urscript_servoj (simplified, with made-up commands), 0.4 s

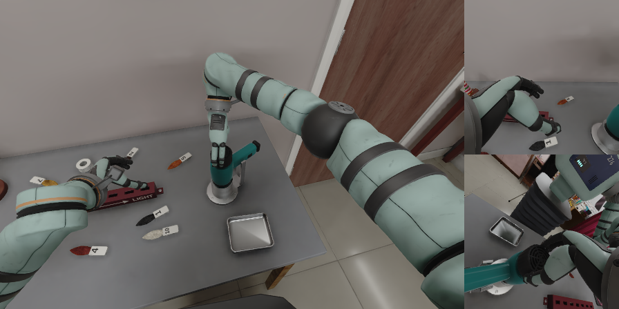R joints 82 17 -63 40 158 -139 -69, 503 -50 190, 0 0 -100, -96 27 0, 52, tips 14 6 105, 18 71 106, 3 70 106. L joints 21 39 -24 138 46 -105 130, 443 153 226, 34 -54 -77, -84 -54 0, 64, tips 12 -1 104, 18 -78 105, 3 -78 105. Torso joints 280. Base. Camera 121 -13 643, 63 -11 -76, -16 -99 1
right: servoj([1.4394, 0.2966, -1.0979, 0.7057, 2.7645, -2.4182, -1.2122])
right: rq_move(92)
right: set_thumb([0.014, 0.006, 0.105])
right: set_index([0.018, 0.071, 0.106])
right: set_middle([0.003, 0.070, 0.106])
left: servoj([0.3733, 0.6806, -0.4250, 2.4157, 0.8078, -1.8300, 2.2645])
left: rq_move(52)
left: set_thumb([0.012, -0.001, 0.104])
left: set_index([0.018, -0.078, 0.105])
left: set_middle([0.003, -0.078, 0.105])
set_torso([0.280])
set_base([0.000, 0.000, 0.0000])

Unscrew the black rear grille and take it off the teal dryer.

right: servoj([1.4316, 0.2939, -1.0934, 0.7001, 2.7479, -2.4012, -1.2158])
right: rq_move(134)
right: set_thumb([0.013, 0.006, 0.105])
right: set_index([0.018, 0.070, 0.106])
right: set_middle([0.003, 0.069, 0.106])
left: servoj([0.3716, 0.6811, -0.4256, 2.4156, 0.8058, -1.8276, 2.2636])
left: rq_move(51)
left: set_thumb([0.012, 0.000, 0.105])
left: set_index([0.018, -0.077, 0.106])
left: set_middle([0.004, -0.078, 0.105])
set_base([0.000, 0.000, -0.0001])
